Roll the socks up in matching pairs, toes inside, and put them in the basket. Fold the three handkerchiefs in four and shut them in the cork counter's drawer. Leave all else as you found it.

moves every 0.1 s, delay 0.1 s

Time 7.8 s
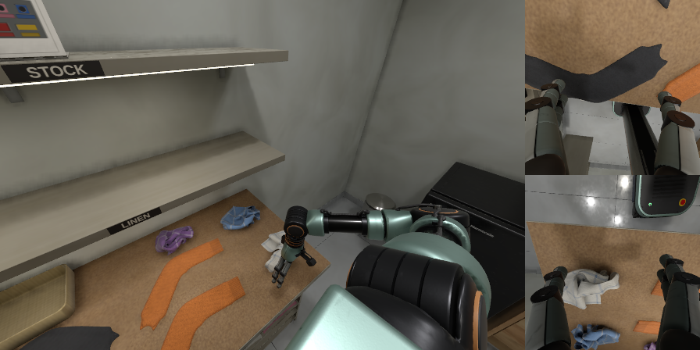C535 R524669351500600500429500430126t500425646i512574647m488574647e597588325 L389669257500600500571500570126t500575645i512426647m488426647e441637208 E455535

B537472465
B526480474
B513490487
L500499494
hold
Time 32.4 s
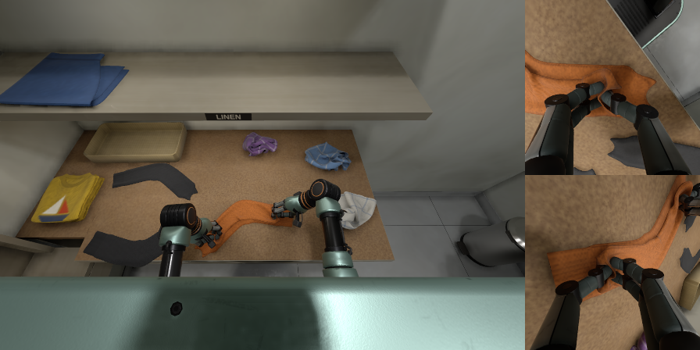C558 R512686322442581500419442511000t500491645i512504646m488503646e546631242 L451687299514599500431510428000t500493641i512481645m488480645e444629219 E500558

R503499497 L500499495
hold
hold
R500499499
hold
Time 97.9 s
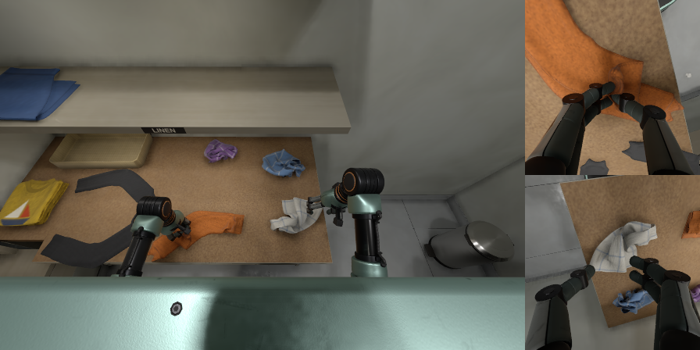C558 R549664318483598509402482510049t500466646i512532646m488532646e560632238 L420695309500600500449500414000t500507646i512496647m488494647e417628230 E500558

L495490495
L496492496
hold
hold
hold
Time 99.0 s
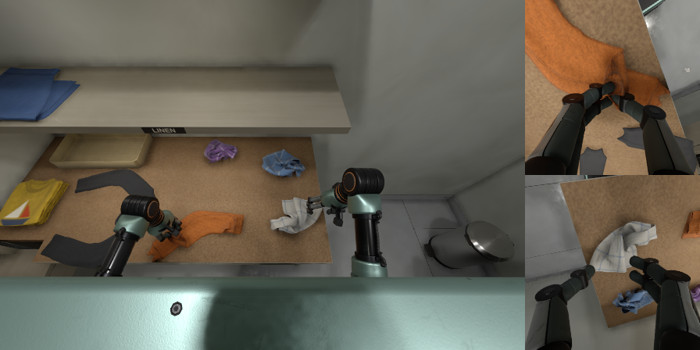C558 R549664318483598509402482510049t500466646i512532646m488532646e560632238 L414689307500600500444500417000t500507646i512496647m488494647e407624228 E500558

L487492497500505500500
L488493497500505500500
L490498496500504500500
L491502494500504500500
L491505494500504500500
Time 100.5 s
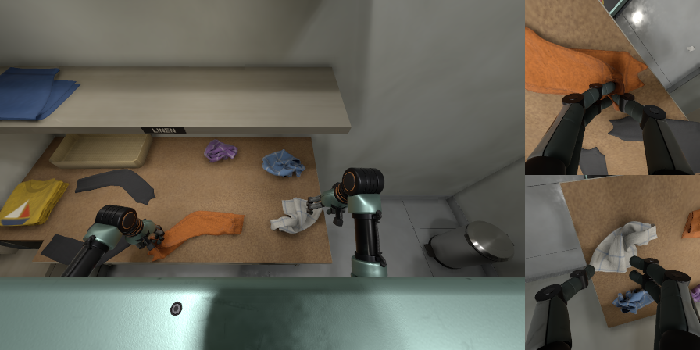C558 R549664318483598509402482510049t500466646i512532646m488532646e560632238 L398693300500600499428499430000t500507646i512496647m488494647e391614224 E500558

L501508493498498503500
L501508493497498503500
L501508493497498503500
hold
L501501498
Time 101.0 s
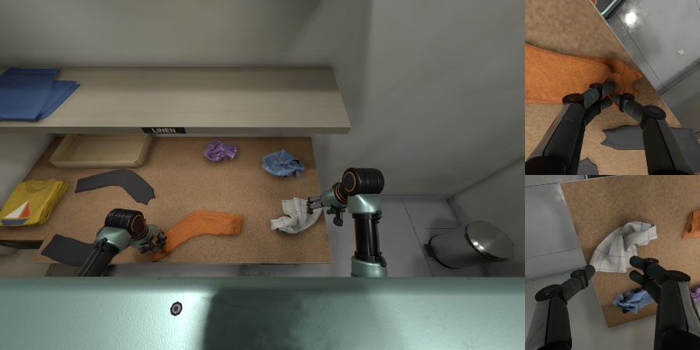C558 R549664318483598509402482510049t500466646i512532646m488532646e560632238 L398698296495600494431492428000t500507646i512496647m488494647e397618223 E500558

hold
hold
L502499501495499505500
L503499503491499509500
L506499505488500511500
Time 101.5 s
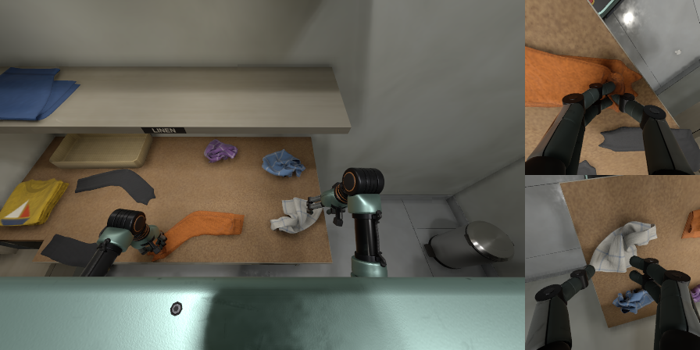C558 R549664318483598509402482510049t500466646i512532646m488532646e560632238 L399699297490599489432485428000t500507646i512496647m488494647e403622227 E500558

L506499505488500511500
L506499505488499511500
L505499504489499511500
L504500503489500511500
L505500504488500511500
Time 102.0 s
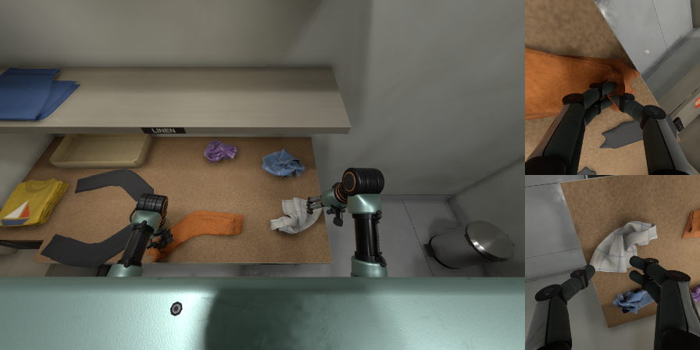C558 R549664318483598509402482510049t500466646i512532646m488532646e560632237 L400698298472591469438458434000t500507646i512496647m488494647e420630240 E500558

L505500504488500511500
L505500504489500511500
L505500504489500511500
L504499504489500510500
L503499502493500507500
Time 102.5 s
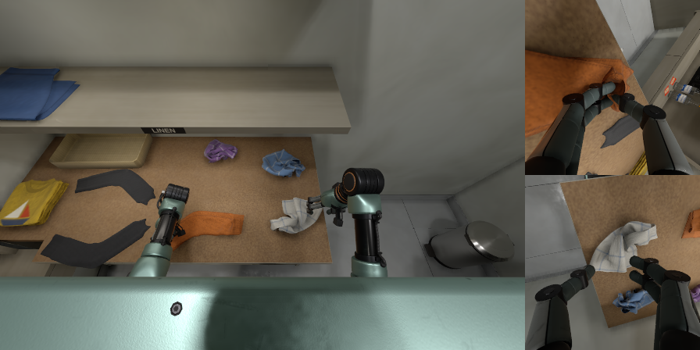C558 R549664318483598509402482510049t500466646i512532646m488532646e559632237 L402699300457576452448436444000t500507646i512496647m488494647e430631252 E500558

hold
hold
hold
hold
L500499500
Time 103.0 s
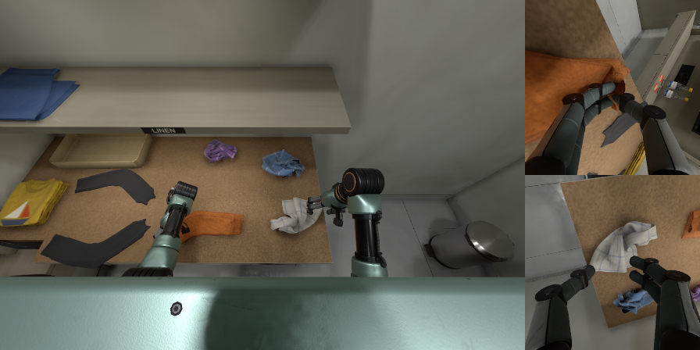C558 R549664318483598509402482510049t500466646i512532646m488532646e560632237 L403698301452570448452429448000t500507646i512496647m488494647e433630256 E500558

Lt500483489i500513492m500512493
L501498500t500501497i500496498m500497498
L501498500t500514499i500485499m500486499
L502498500t500516500i500482500m500484500
L502498500t500514501m500486501
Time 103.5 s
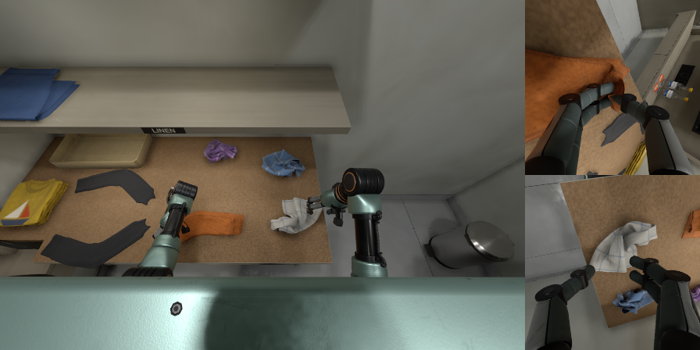C558 R549664318483598509402482510049t500466646i512532646m488532646e560632237 L403698301452571448452429448009t500514644i512488646m488487645e433630257 E500558

L501497501t500506501i500493501m500494501
Lt500501501i500498501
L501498500
L502498500t500495499i500504499m500503499
L503495502501500499500t500499500i500501500m500501500
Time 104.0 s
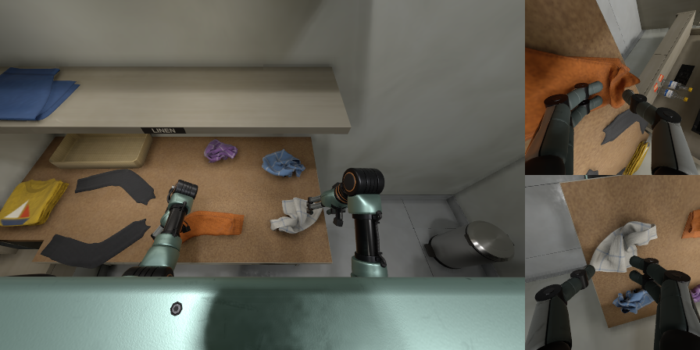C558 R549664318483598509402482510049t500466646i512532646m488532646e560632237 L403697302452571448452429448027t500523646i512478647m488478647e434630257 E500558

L503493503503500498500
L504492503503500497500t500502500i500499500
L504492503503500497500
L504492504503500497500
L503492503504500497500
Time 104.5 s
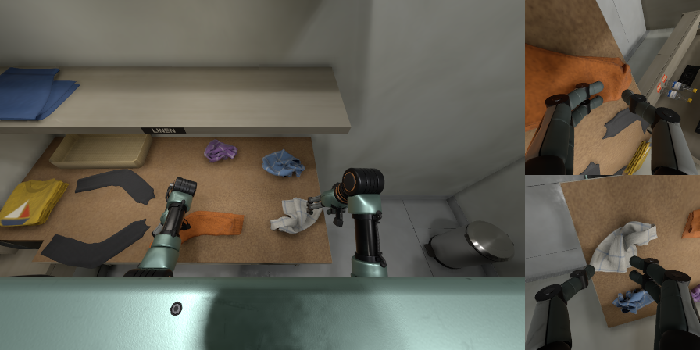C558 R549664318483598509402482510049t500466646i512532646m488532646e560632237 L405694304455574451450433445026t500522645i512479647m488479646e433630256 E500558

L499494498507500493500
L495496494512499489500
L492498491514499488500
L492498490514500487500
L492497491514500487500
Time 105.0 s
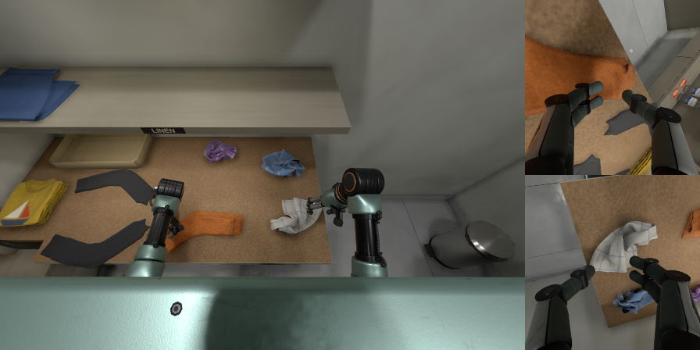C558 R549664318483598509402482510049t500466646i512532646m488532646e559632237 L405692303466587463442450436026t500522645i512479646m488479646e425631245 E500558

L492497492514500487500
L493498492514500487500
L493498491515500487500
L493498491514500487500
L494498491513500487500
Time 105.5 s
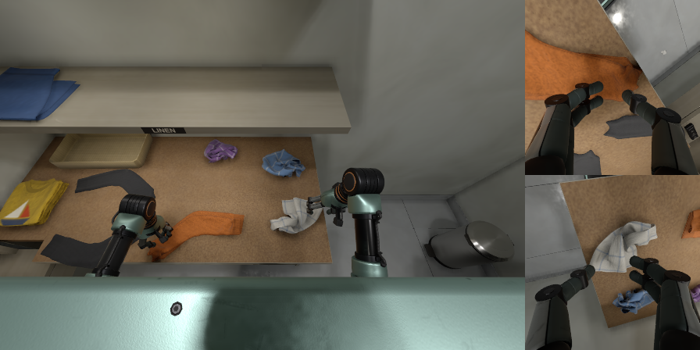C558 R549664318483598508402482510049t500466646i512532646m488532646e560632238 L401692300488598487434483427026t500522645i512479646m488479646e403622228 E500558

L497498494508500492500
L500499497504500496500
L501499500501500499500
hold
L500500499t500504500i500496500m500496500
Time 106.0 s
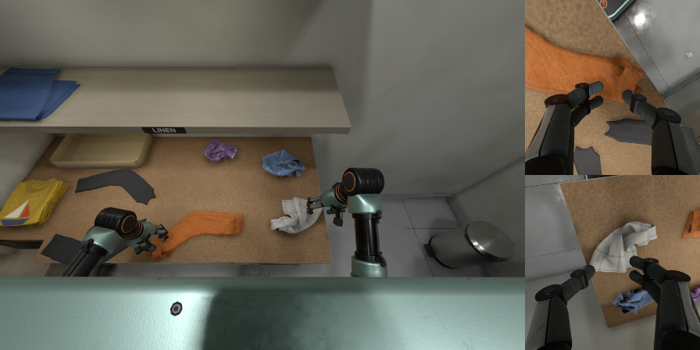C558 R549664318483598509402482510049t500466646i512532646m488532646e560632238 L400691298500600500432500426026t500522645i512479646m488479646e390612222 E500558

L500506497501500500500
L500513495502500499500
L500516494502500498500
L500516494
L501511497
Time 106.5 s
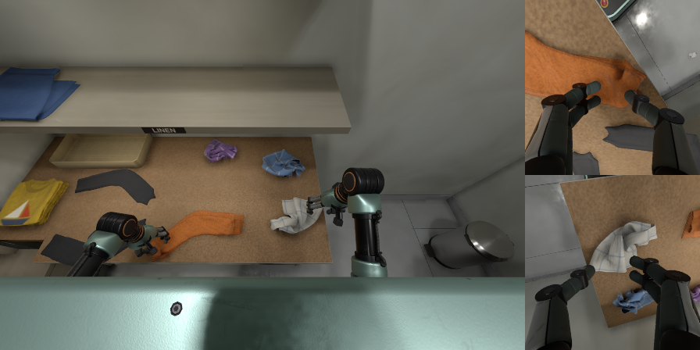C558 R549664318483598509402482510049t500466646i512532646m488532646e560632238 L400696297502600502433503426034t500526645i512475647m488475647e391613220 E500558

L501508498
L500506499
L500505499
L501503500
L501502499
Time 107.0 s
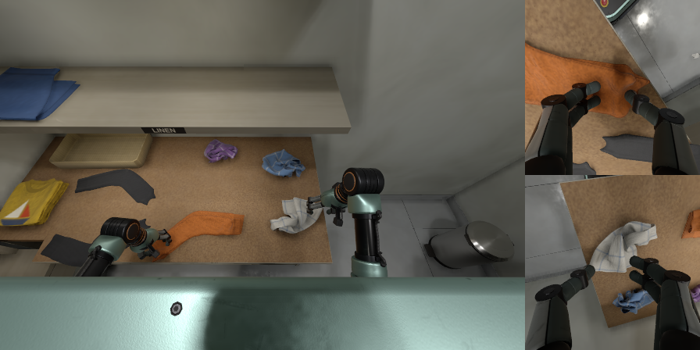C558 R549664318483598509402482510049t500466646i512532646m488532646e560632238 L400701296502600502432503426034t500526645i512475647m488475647e394615220 E500558

L500502499
L500502499
L500502499
Li500499500
Lm500499500
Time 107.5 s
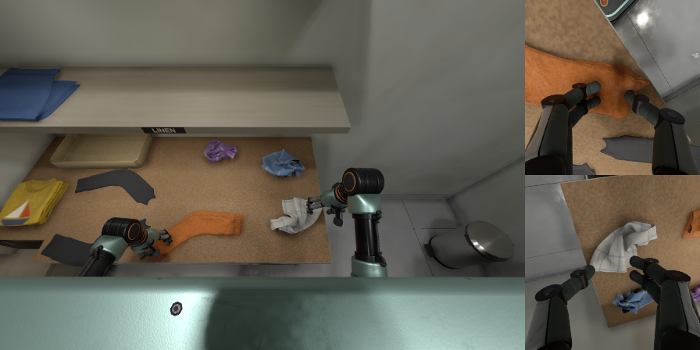C558 R549664318483598509402482510049t500466646i512532646m488532646e559632238 L399702296502600502432503426033t500525645i512475646m488475646e395616221 E500558

Lt500501501
Lt500497500i500503500m500504500
Lt500496500i500504500
L501502500501500499500i500504500m500504500
Lt500501500i500505500m500505500
Lm500505500
Li500505500m500505500
Lt500501500i500505500m500505500
Li500505500m500505500
Li500505500m500505500
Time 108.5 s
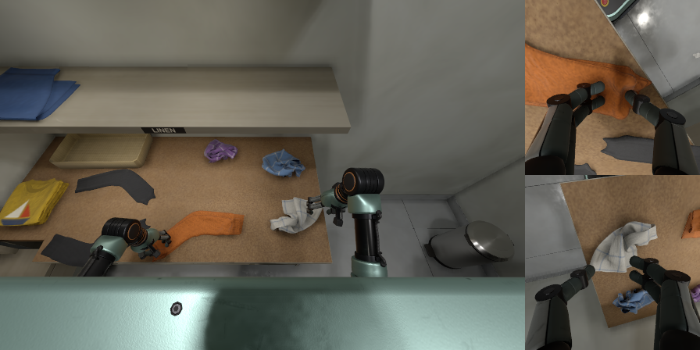C558 R549664318483598509402482510049t500466646i512532646m488532646e559632238 L400702296502600503432503426026t500527645i512483647m488484647e394616221 E500558

Lt500501501i500505500m500506500
Li500506500m500506500
Li500506500m500506500
Li500506499m500506499
Li500506499m500507499
Li500506499m500506499
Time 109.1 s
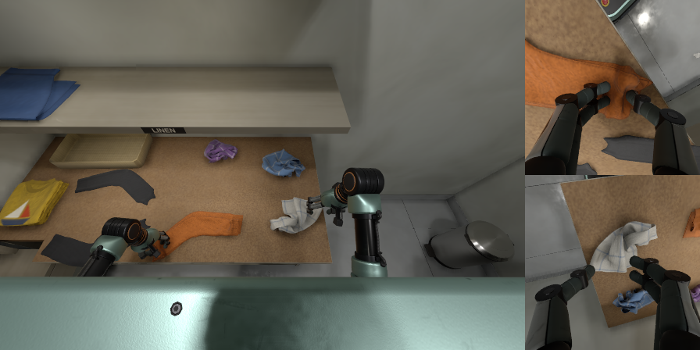C558 R549664318483598509402482510049t500466646i512532646m488532646e559632238 L400702297502600503432504426021t500528645i512490647m488491647e394616221 E500558

Li500505500m500506500
Li500505500m500505500
Lt500501500i500505500m500506500
Li500505500
Lt500490498i500507497m500508496
Lt500480494i500513493m500514492
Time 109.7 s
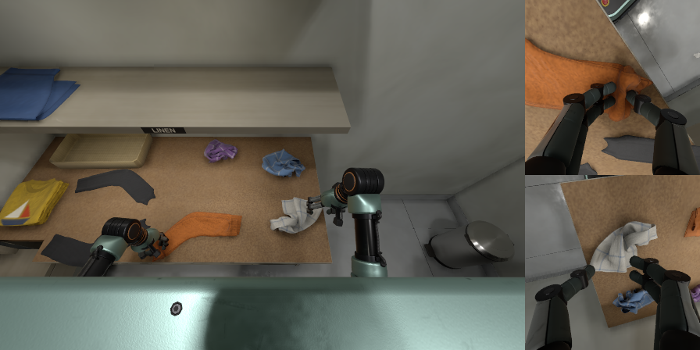C558 R549664318483598509402482510049t500466646i512532646m488532646e559632238 L400702297502600503432504426011t500527645i512499647m488499647e394616221 E500558

Lt500472490i500517490m500518489
Li500514492
Li500514492m500515491
Lt500479491m500516492
L501501500
Li500515492m500516491
L501502500
L501502500
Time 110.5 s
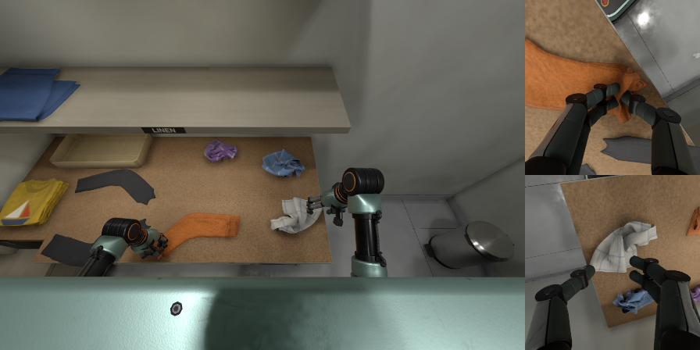C558 R549664318483598509402482510049t500466646i512532646m488532646e560632238 L400702296502600503432503426000t500520644i512503644m488503645e395616221 E500558

hold
L502502501
hold
hold
hold
L502502501
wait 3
L503498502499500501500
